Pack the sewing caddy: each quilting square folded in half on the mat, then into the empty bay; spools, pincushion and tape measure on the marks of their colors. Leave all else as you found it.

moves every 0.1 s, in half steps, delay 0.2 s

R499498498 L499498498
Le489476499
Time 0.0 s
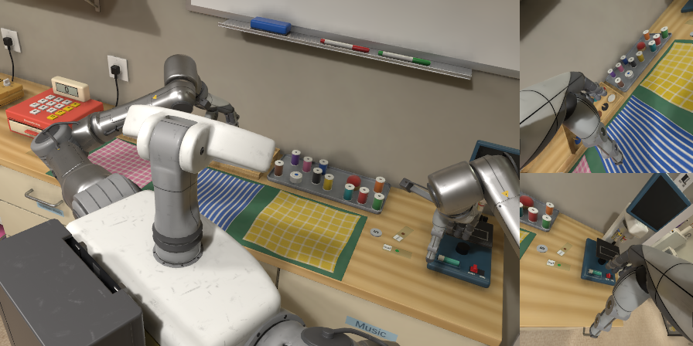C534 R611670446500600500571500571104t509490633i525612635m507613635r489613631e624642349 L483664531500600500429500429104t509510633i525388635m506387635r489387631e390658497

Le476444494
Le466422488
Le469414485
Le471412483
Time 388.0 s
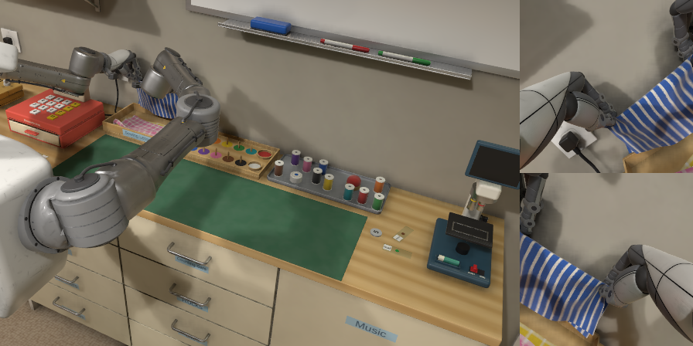C534 R447674624516584552525446580000t519549632i518563636m506556634r489554631e473634499 L404672643527584547458554427000t517457636i527446636m509445637r489449631e308628550

Rt503525487 Lt505460480
Rt503525487 Lt505460480
Rt503525486 Lt505460480
Rt503525486 Lt505460480
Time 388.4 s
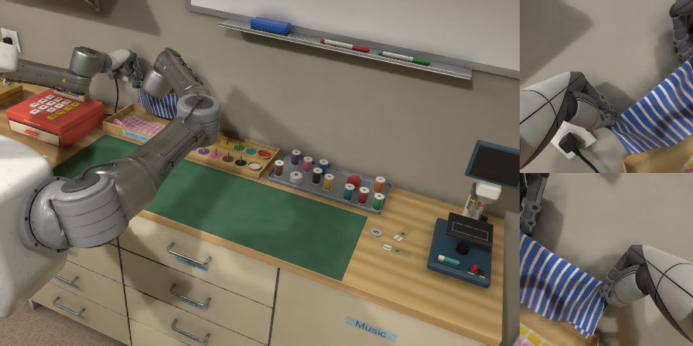C534 R447674624516584552525446580000t519549631i518563636m506556634r489554631e473634499 L404672642527584547458554427000t517457636i527446636m509445637r489449631e308628550

Rt503525486 Lt505460480
Rt503525487 Lt505460480
Rt503525487 Lt505460480
R500500494t503525487 L499500496t505460480
R500506492t503525486 L498506492t505460480
R499514488t503525486 L497516488t505460480
R496522486t503525486e497498503 L497526488t505460480
R496528486498500501500t503525487e493494504 L497532488498500501500t505460480
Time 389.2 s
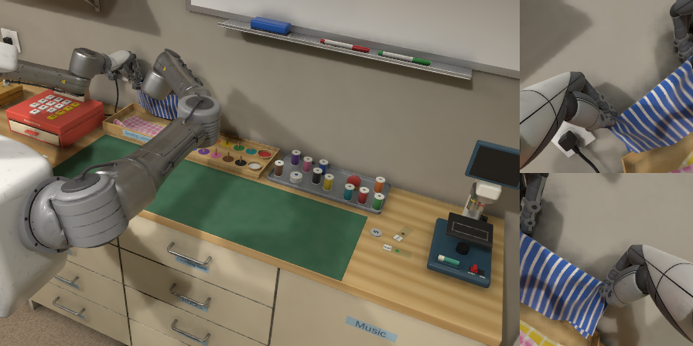C534 R446677623516584552525446580000t519549631i518563636m506556634r489554631e474635499 L404675641527584547458554427000t517457636i527446636m509445637r489449631e307630549

R496530486494500502500t503525487e493504504 L496536486495500503500t505460480
R493532481490500503500t503525487e496516501 L495532483493500504500t505460480
R492528475486500504500t503525486 L492528475489500507500t505460480
R491524471485500506500t503525486 L491524471487500507500t505460480
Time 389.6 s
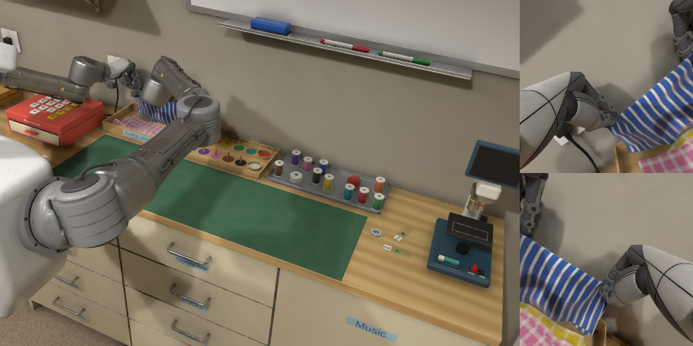C534 R445683620516586549526449582000t519549632i518563636m506556634r489554631e474635499 L403682639525586544457551425000t517457636i527446636m509445637r489449631e306633549

R490524470485500506500t503525486 L488526470486500508500t505460480
R491522471485500504500t503525487 L489526472484500508500t505460480
R489524472483500505500t503525487 L489524472484500510500t505460480
R489524472481500507500t503525487 L491524473484500510500t505460480
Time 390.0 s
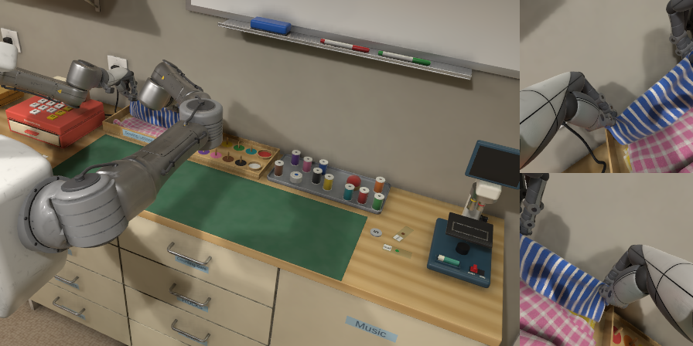C534 R443689614513591539527459587000t519549631i518563636m506556634r489554631e475636498 L400688633521591535455541421000t517457636i527446636m509445637r489449631e305628549

R491524471479500507500t503525486 L491526473482500511500t505460480
R491524473477500508500t503525486 L491528473481500513500t505460480e527460501
R492524475477500508500t503525486 L493526473479500514500t505460480
R492522475477500508500t503525487 L493522475479500514500t505460480
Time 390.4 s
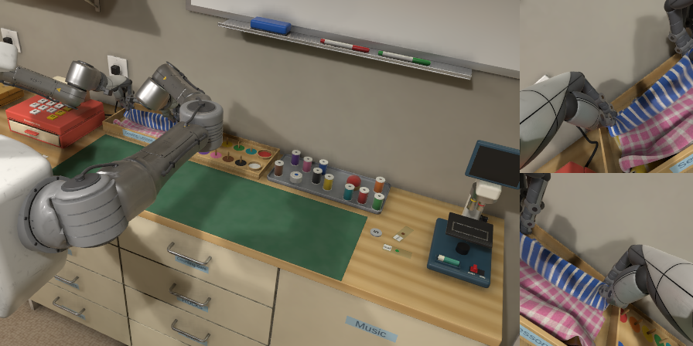C534 R440695608508597525529474592000t519549631i518563636m506556634r489554631e475637498 L397695627513596523452526416000t517456636i527446636m510445637r489449631e308622549

R492518477477500508500t503525487 L493518479478500512500t505460480
R494512483481500505500t503525487 L494514483482500511500t505460480
R495508489485500504500t503525487 L496510486488498509500t505460480
R498502492490500503500t503525487 L497504490491498506500t505460480
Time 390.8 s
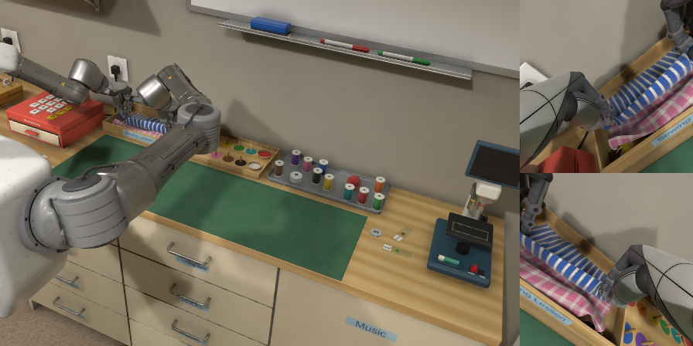C534 R438700604503600509530490595000t519549632i518563636m506556634r489554631e472639499 L396700623506600508450510414000t517456635i527446636m510444637r489449631e314614549

Rt503525486 L500500494497500503500t505461480
Rt503525486 Lt505461480
Rt503525486 Lt505461480
R501498496t503525487 Lt505461480
